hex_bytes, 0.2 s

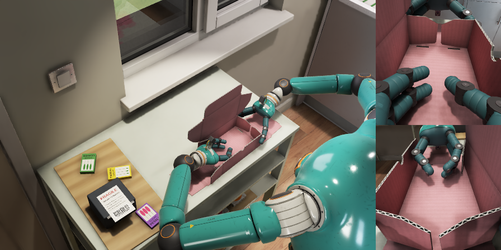R 253 1195 1038, -66 37 -66, -71 1 71, 126, tips 0 -79 143, 12 75 146, -12 74 147. L 171 1207 957, 68 38 63, 69 -1 -73, 16, tips 0 16 145, 12 -19 147, -12 -15 147. Base. Camera 1242, 2 75 66, 100 -2 0

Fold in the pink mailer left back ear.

80080080080080080008C800800800800800800800800800800800800800800800DC5800800800800800800800800800800800800
